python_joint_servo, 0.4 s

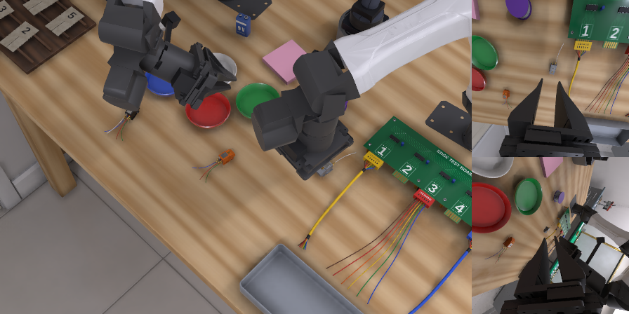R joints 20 30 79 88 37 -49, 315 -82 125, -44 69 -57, -67 17 72, 15. L joints 31 17 93 73 83 19, 293 117 92, -10 -8 -99, 21 97 -10, 28. Camera 844 383 1051, -39 -33 -86, -63 78 -1
right.servo_j([0.354, 0.520, 1.384, 1.539, 0.646, -0.856])
right.gripper.move(0.015)
left.servo_j([0.550, 0.292, 1.626, 1.269, 1.450, 0.332])
left.gripper.move(0.028)

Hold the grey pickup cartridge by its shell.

finish()
